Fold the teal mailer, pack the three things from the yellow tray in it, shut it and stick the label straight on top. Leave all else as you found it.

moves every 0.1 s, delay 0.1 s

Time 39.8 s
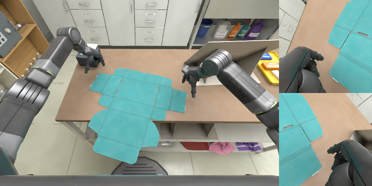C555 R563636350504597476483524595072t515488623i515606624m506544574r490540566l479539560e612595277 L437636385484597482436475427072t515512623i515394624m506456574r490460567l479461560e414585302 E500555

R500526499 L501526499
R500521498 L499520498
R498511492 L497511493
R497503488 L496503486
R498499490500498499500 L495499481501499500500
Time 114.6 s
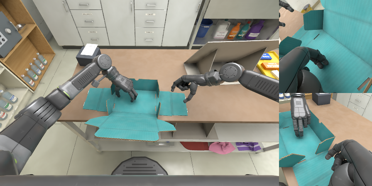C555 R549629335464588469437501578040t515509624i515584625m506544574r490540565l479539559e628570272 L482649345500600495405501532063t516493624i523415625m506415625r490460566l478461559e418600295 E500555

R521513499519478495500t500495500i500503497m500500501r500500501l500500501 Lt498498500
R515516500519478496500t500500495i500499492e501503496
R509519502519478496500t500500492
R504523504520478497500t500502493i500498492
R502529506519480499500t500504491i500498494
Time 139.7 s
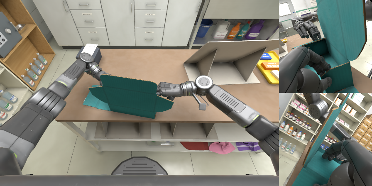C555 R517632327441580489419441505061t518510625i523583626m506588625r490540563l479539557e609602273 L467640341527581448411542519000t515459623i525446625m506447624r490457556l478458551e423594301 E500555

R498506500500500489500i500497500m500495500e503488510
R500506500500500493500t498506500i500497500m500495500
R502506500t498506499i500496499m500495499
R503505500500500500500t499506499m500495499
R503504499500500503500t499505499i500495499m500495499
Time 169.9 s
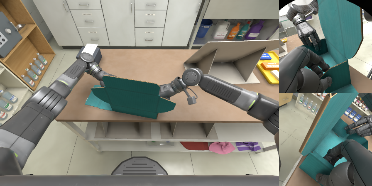C555 R522642328490599490400490502008t518532625i523554624m506556623r490543554l478542551e609589287 L467640341527581447411542519000t515459623i523445625m503449622r490457556l478458551e424594302 E500555

Lt498477490i498519491m501510494
Rt498515496 Lt498478490i502522488m500513492
hold
Li499521490
Li497518492m501511494
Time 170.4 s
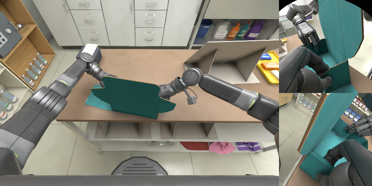C555 R522642328490599490400490502009t518531625i523554624m506556623r490543554l478542551e609589286 L467640341527581447411542519000t516458623i522445625m504448623r490457556l478458551e424594302 E500555

Rt498513496i499500500m500501500
Rt498512497i500501500m500502501 Lt495477489i495515493m499512492
Rt498511497l501500500 Lt494477489i493512495m496515490
Rt498510497m500502500r500499503l501500501 Li494514494
Ri500501500l501499501 Li495516493m497514491
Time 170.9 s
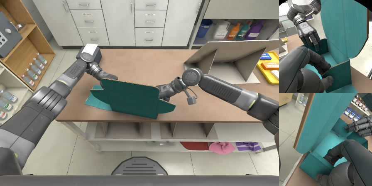C555 R522642328490599490400490502010t518531625i523555624m506558624r490543554l478542551e609589286 L467640341527581447411542519000t518458623i525444625m508448623r490457556l478458551e424594302 E500555

R501515499t497509497m500501500r500499504l501499502 Li495518492m498513492
R500516499t497509498
Rr499499505 Li497519491
R500516499l500500501 Lt496478490i498520490m498514491
Rl500500501 Li500521489
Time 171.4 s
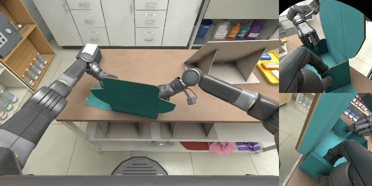C555 R522642328490599490401490502012t518530625i523556624m506559624r490543554l478541553e609589287 L467640341527581447411542519000t516458623i519445625m507448623r490457556l478458551e424594303 E500555

Rr500499506
Rl501500501 Li497518491m501511494
hold
Rm500501501 Li498519491m499512493
Lt496477489i499519490m496516489
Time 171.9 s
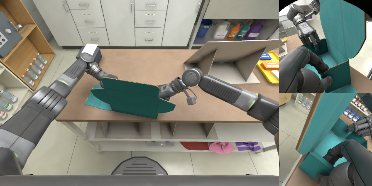C555 R522642328489599490401490502013t518530625i523556624m506559624r490542554l478541554e609589286 L467640341527581447411542519000t516458623i521445625m509448623r490457556l478458551e424594303 E500555

hold
Rt498509498 Lt496477489i500520490m497515491
Li499520490m499513492
Li498519490
Li497518491
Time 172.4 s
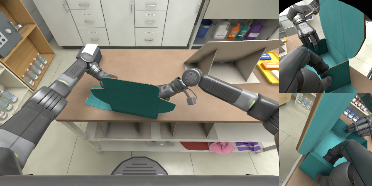C555 R522642328489599490401490503013t518530625i523556624m506560625r490542554l478541554e609589286 L467640341527581447411542519000t516458623i522445625m506448623r490457556l478458551e424594303 E500555

Li496517492m500512493
Li494513494m500511493
Li493513495m501510494
Li494517493m503508496
Lt496479490i495519491m503509495
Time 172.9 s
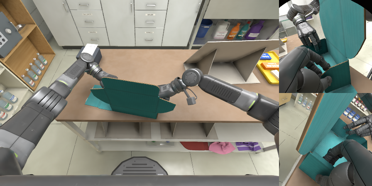C555 R522642328489599490401490502013t518530625i523556624m506560625r490542554l478541554e609589287 L467640341527581447411542519000t515457622i525443626m502448623r490457556l478458551e424594302 E500555

Li496520490m501512493
Lt497480491i497521490m500514492
hold
Li498522489
Lt498479490m497516489
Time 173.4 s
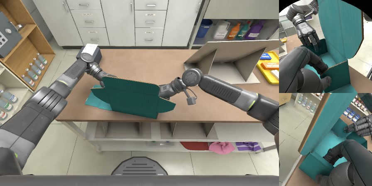C555 R522642328489599490401490503013t518530625i523556624m506560625r490542554l478541554e609589287 L467640341527581447411542519000t514458623i520444625m508447624r490457556l478458551e424594303 E500555

hold
Li497519491m497516490
Lm499514492
hold
hold
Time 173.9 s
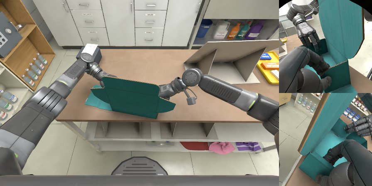C555 R522642328489599490401490503013t518530625i523556624m506560625r490542554l478541554e609589287 L467640341527581447411542519000t515458623i524444625m506447624r490457556l478458551e424594302 E500555

Lt498479490i496518492m497516489
hold
hold
Li493514494m500512493
hold
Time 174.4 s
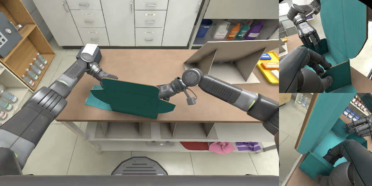C555 R522642328489599490401490502013t518530625i523556624m506560625r490542554l478541554e609589286 L467640341527581447411542518000t517458623i528444625m505448623r490457556l478458551e424594302 E500555

Li493517493m502510495
Li495520490m504508495
Lm502510494
Li496521490m499514491
Lt498480491i498522489
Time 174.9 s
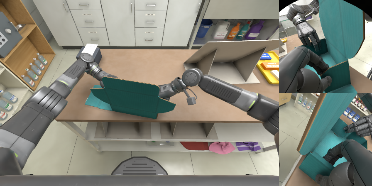C555 R522642328489599490401490503013t518530625i523556624m506560625r490542554l478541554e609589287 L467640341527580447411542519000t515457622i521444625m506447624r490457556l478458551e424594302 E500555

hold
Lm501513493
Li496520490m501512493
hold
hold
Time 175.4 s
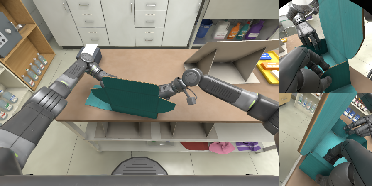C555 R522642328489599490401490503013t518530625i523556624m506560625r490542554l478541554e609589287 L467640341527580447411542519000t515458622i523444625m503448623r490457556l478458551e424594302 E500555

Li497521490m498514491
Lt498479490m497515490
hold
hold
Lm499514491
hold
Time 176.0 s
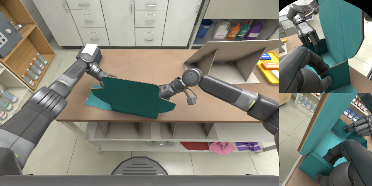C555 R522642328489599490401490503013t518530625i523556624m506560625r490542554l478541554e609589286 L467640341527580447411542519000t515458622i522444625m506448623r490457556l478458551e424594302 E500555

hold
Lm500513492
hold
hold
Lm498515490
hold
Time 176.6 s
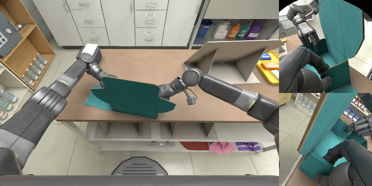C555 R522642328489599490401490503013t518530625i523556624m506560625r490542554l478541554e609589286 L467640341527581447411542519000t515458622i522444625m508447623r490457556l478458551e424594302 E500555

hold
Lm500513492
Lm501512493
Lm500513492
Lm497516490
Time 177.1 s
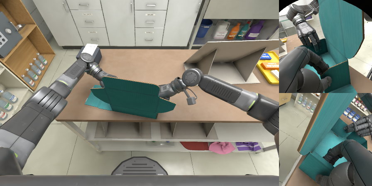C555 R522642328489599490401490503013t518530625i523556624m506560625r490542554l478541554e609589287 L467640341527581447411542519000t515458622i522444625m508447623r490457556l478458551e424594302 E500555

Lt499479491m499514491
Lm501512493
Lm500513492
hold
hold
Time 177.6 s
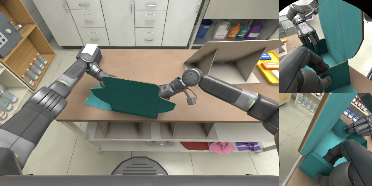C555 R522642328489599490401490503013t518530625i523556624m506560625r490542554l478541554e609589287 L467640341527580447411542519000t515458623i522444625m506447624r490457556l478458551e424594302 E500555

Lt499479490m497516490
hold
hold
hold
Lm499514491
hold
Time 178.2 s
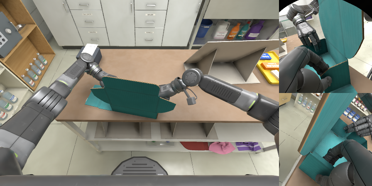C555 R522642328489599490401490503013t518530625i523556624m506560625r490542554l478541554e609589286 L467640341527580447411542519000t515458623i522444625m506448623r490457556l478458551e424594302 E500555

hold
Lm501512492
hold
Li497521489m502511493
Lm504509495
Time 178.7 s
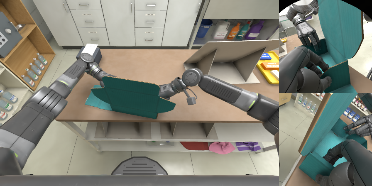C555 R522642328489599490401490503013t518530625i523556624m506560625r490542554l478541554e609589287 L467640341527580447411542519000t514458622i522444625m502448623r490457556l478458551e424594303 E500555

hold
Li496521490m500513492
Lm499515490
hold
Li495520490m497516489
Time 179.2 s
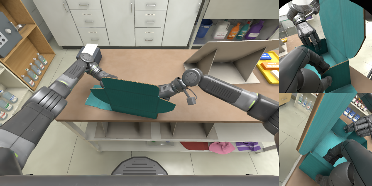C555 R522642328489599490401490503013t518530625i523556624m506560625r490542554l478541554e609589286 L467640341527581447411542519000t516458622i524444625m506448623r490457556l478458551e424594302 E500555

Lm500513492
hold
Li493517492
hold
Li493519491
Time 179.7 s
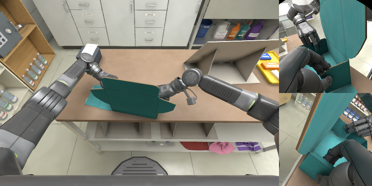C555 R522642328489599490401490502013t518530625i523556624m506560625r490542554l478541554e609589286 L467640341527581447411542519000t516458622i524444625m506448623r490457556l478458551e424594302 E500555

Li496522489m499514491
Li494521490
Li492519491m499513492
Li494520490
hold
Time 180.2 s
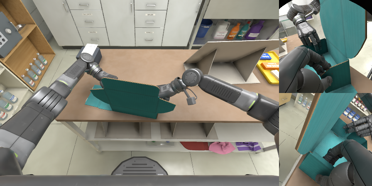C555 R522642328489599490401490502013t518530625i523556624m506560625r490542554l478541554e609589286 L467640341527580447411542519000t517458623i528444625m506448623r490457556l478458551e424594302 E500555

Li492517492
Li492520491
hold
L498506498
hold
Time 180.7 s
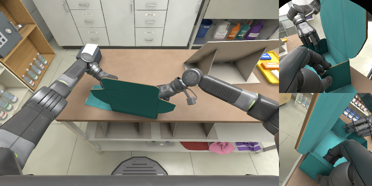C555 R522642328489599490401490502013t518530625i523556624m506560625r490542554l478541554e609589286 L467640341527580447411542518000t517458623i529444626m506448623r490457556l478458551e424594302 E500555

Lt498478490i491518491
hold
Li493521489
Lt499479491i498524488
hold
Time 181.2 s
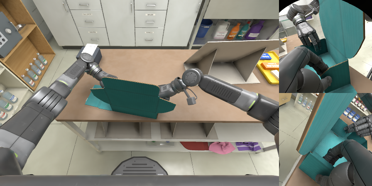C555 R522642328489599490401490503013t518530625i523556624m506560625r490542553l478541554e609589286 L467640341527580447411542519000t516458622i522444625m506448623r490457556l478458551e424594302 E500555

hold
hold
hold
hold
Li496522488
hold
hold
Li494521489
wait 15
Lt497478490i494522489
hold
hold
hold
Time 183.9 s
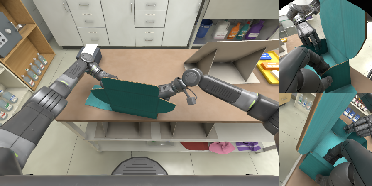C555 R522642328489599490401490503013t518530625i523556624m506560625r490542554l478541554e609589286 L467640341527580447411542519000t516458623i523445625m506448623r490457556l478458551e424594302 E500555

hold
hold
hold
hold
hold
hold
hold
hold
hold
hold
hold
hold
hold
hold
hold
hold
hold
hold
hold
Lt496478490i495523488
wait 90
Rt498513497i500499500m500498499r500499507l500499501
Rt499523492i499494498m500493496
Rt501534486i498489496m500488494r499499506l501500500
Rt502539482i498488495m500488494r499500504l501501498
R500514499m500493497r499500503
R500512499l500501498
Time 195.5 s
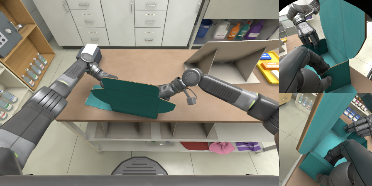C555 R522642328490599491401490502004t518531625i523551623m506550620r490542554l479540554e609589287 L467640341527580447411542519000t516458623i524445625m506448623r490457556l478458551e424594302 E500555

R500510499r500500502l500501498
R501509499m499497498
R501507499
R501505499
Re500500499
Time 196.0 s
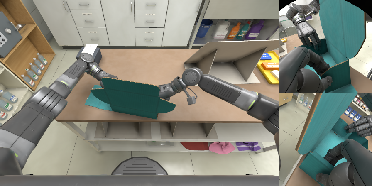C555 R522642328491599490400491502004t518532625i523552623m506550620r490543554l478542551e609589286 L467640341527580447411542519000t516458623i524444625m506448623r490457556l478458551e424594302 E500555

hold
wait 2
R500508499t501534485i498491496m500498499
R500510499t501531487i498493496m500499499 Lt495478490m499512493
R500513499497502501500t500528489i498494497m500501500
R500515499496502500500t500526490i499495498m500502501
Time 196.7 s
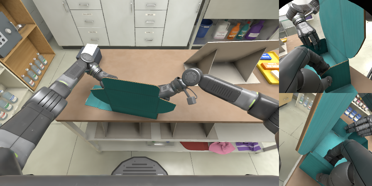C555 R522642328491599490400491502004t518532625i523552623m506550620r490543554l478542551e609588287 L467640341527580447411542519000t516458623i524444625m506448623r490457556l478458551e424594302 E500555

R501516499496501498500t500525491i499496498
R501517499496501497500t499524492i500497499m500502502
R501517498496502497500t499522492r499500502
R501516498496502497500
R502516498496501497500t499521493i499497499m500501500
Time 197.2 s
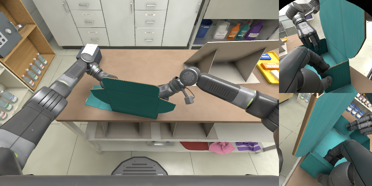C555 R522643328496599490400496502005t518532625i523553623m506553622r490543553l478542551e608588289 L467640341527580447411542519000t516458623i524445625m507448623r490457556l478458551e425594302 E500555

R502516498496501496500
R502516498496501496500
R502515498496501496500t499519493
hold
Rt499518494
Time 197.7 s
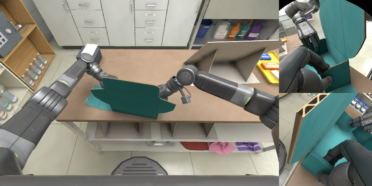C555 R523643328505599490400505503005t518534624i523554624m506554622r490543552l478542551e607586291 L467640341527580447411542519000t516458623i524444625m507448623r490457556l478458551e425594302 E500555

hold
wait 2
L498506498501499500500
L499505498502498499500
L499505498503498499500
L499506499504498499500
